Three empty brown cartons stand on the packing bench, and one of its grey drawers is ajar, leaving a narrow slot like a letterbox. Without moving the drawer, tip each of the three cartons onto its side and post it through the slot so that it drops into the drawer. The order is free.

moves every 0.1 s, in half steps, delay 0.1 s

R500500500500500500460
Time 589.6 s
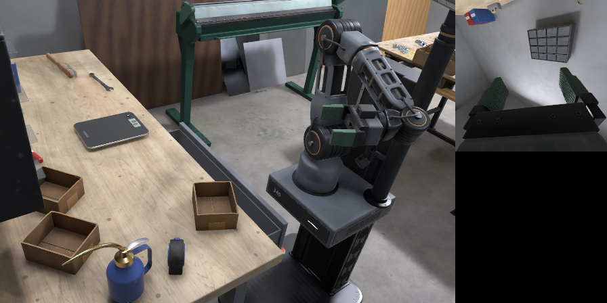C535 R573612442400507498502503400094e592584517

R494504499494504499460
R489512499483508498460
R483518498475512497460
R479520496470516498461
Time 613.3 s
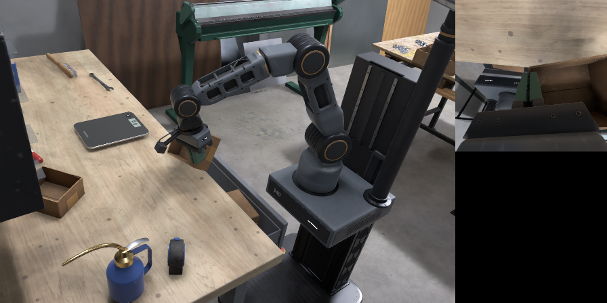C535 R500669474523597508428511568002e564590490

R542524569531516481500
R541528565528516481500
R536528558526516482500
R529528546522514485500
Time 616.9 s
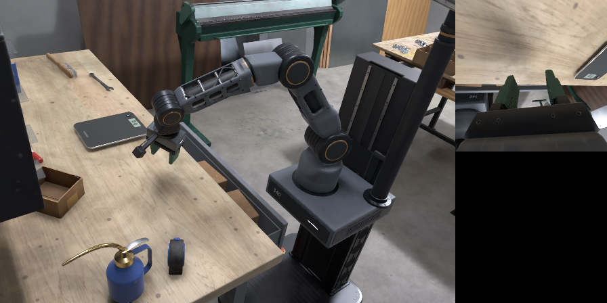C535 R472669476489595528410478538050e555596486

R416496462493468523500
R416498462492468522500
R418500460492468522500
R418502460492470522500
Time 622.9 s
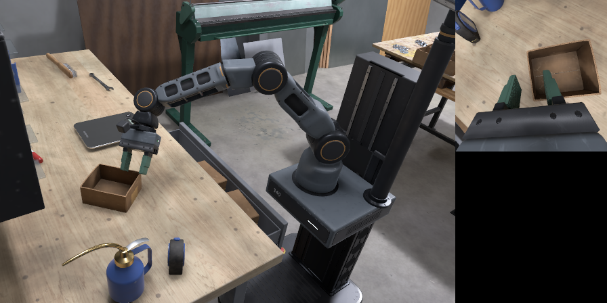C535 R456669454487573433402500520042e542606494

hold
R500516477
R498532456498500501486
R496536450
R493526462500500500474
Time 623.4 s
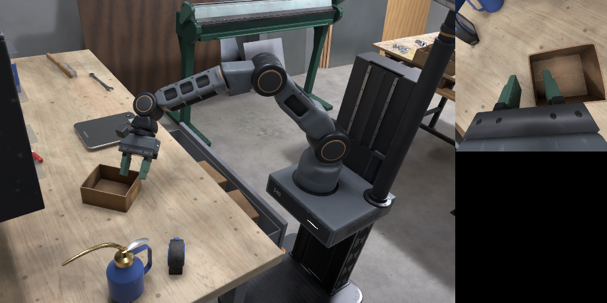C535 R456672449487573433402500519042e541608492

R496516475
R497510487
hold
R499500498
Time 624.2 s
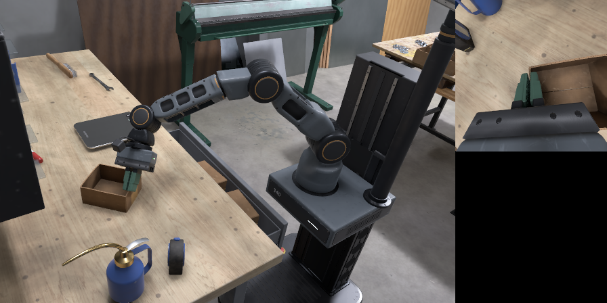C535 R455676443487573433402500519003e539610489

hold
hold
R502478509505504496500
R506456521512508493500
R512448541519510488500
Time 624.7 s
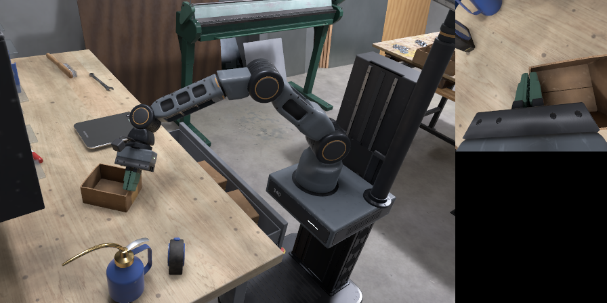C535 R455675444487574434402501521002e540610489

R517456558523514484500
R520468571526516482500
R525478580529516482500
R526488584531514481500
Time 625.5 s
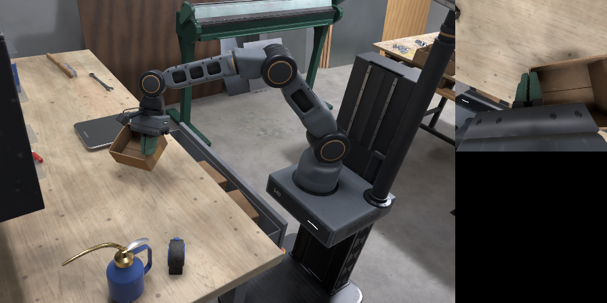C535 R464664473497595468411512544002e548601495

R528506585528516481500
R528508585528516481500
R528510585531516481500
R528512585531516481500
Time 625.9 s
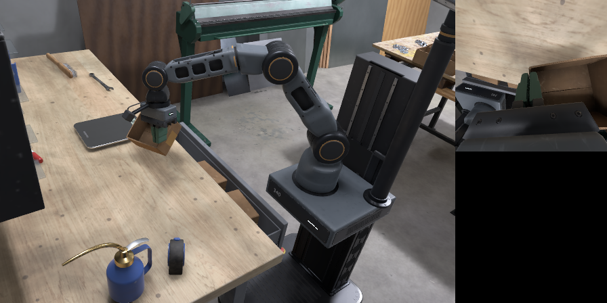C535 R470665490507599487419513557002e549600498

R528516585530516479500
R527518583530516479500
R529518582530514479500
R530520581528514481500
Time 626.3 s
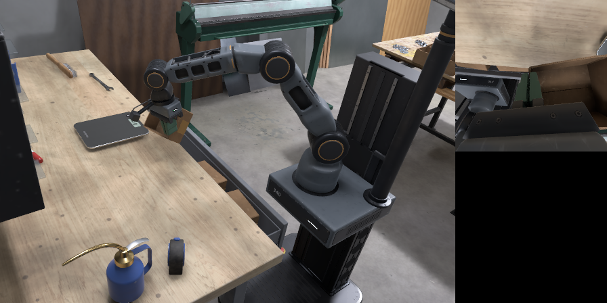C535 R476668508521598507428511569002e548601501

R529524579529516482500
R525528574529516482500
R525528567526514482500
R519528554522510485500
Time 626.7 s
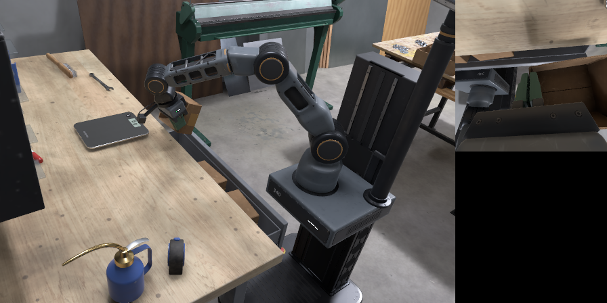C535 R482672524535591523438504578002e545604505

R515526539517508489500
R508516519
R502506506503502498500
hold
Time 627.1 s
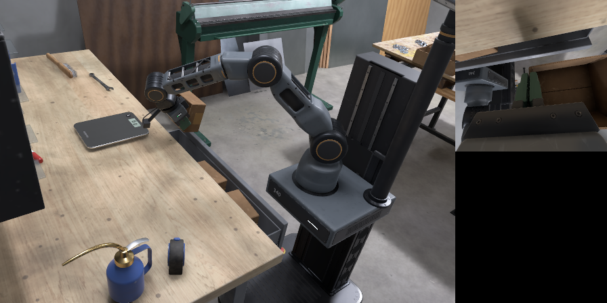C535 R485677533544584531443500582002e542607507

hold
R502530499
R502556499
R502564499
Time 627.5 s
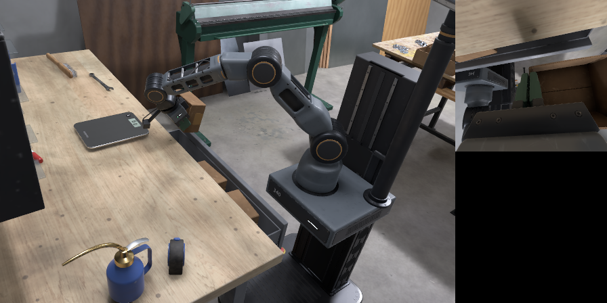C535 R485679533545584531444499583002e541608507

R500550500
R500532500500500500500
R500518500500500500519
hold
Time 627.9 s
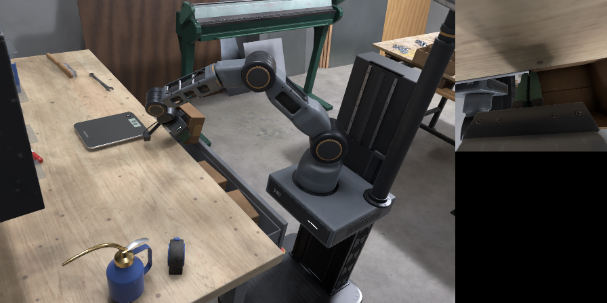C535 R485690533545584531444500583002e538612507

hold
hold
hold
hold
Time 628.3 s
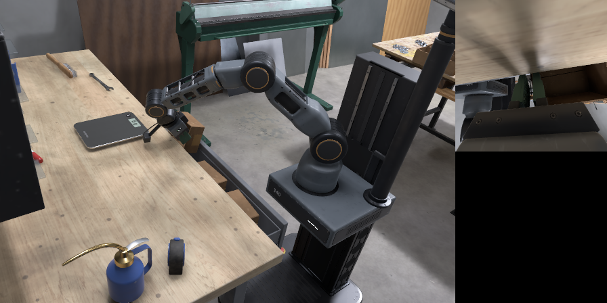C535 R485691533545584531444500583014e538612507

hold
hold
R492476493
R487450487
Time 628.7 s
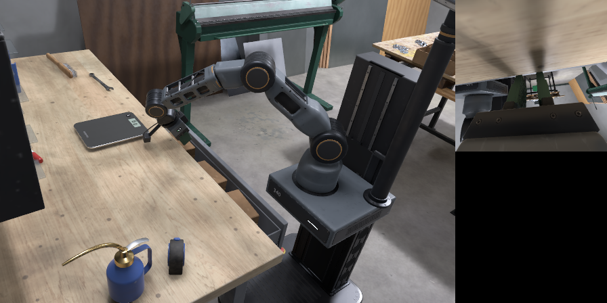C535 R485691533545584531444500583021e538612507

R497426487
R511414491500500500540
R521410494499500498540
R521416494499500498540
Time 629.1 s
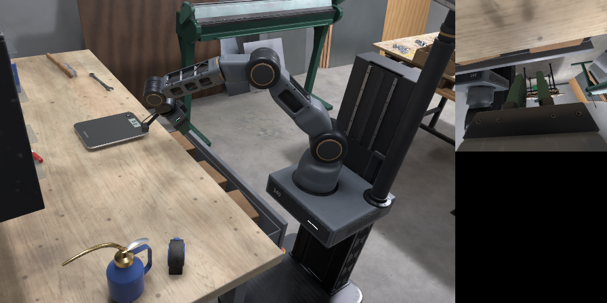C535 R485677531544584531444499583021e541607506

R518432496502500499540
R515448496502500499540
R509470498500500500540
R502490499500500500540
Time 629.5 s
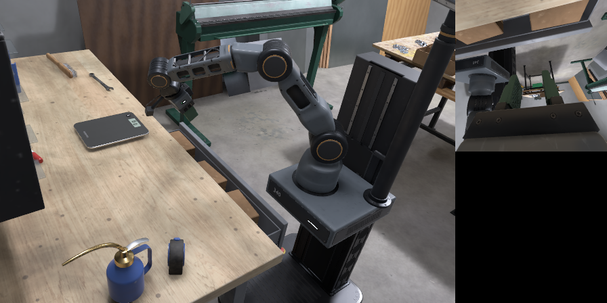C535 R489662530545584531443500582043e548601505

R500500500500500500540
R500502500500500500533
hold
hold
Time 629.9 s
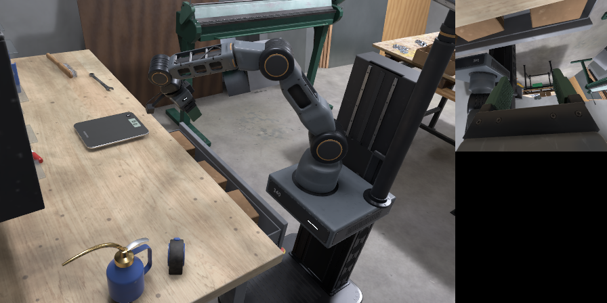C535 R490661529545584531443500582077e549600505

hold
hold
hold
hold
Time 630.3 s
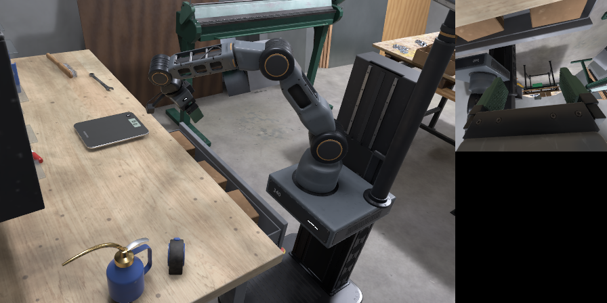C535 R490661529545584531443500582094e549600505

hold
hold
hold
hold
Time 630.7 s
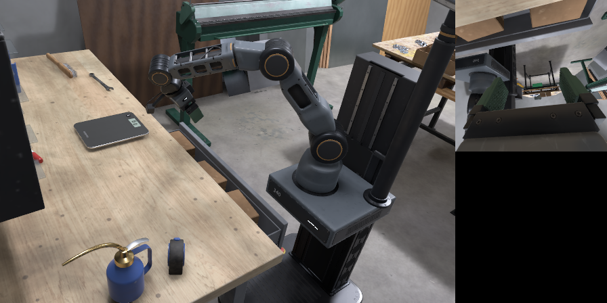C535 R490661529545584531443500582094e549600505

hold
hold
hold
hold
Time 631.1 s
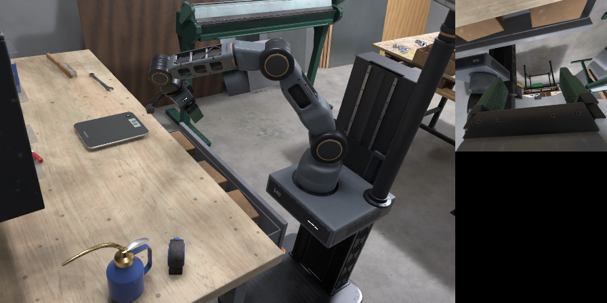C535 R490661529545584531443500582094e549600505

done
